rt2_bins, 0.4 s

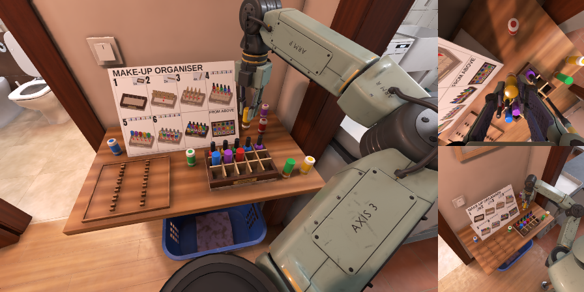R 713 -83 172, 1 -1 -100, -61 -79 0, 24. Base. Camera 238 1 476, 72 1 -70, 1 -100 0

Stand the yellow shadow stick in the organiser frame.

0 72 120 135 128 128 128 225 128 128 128
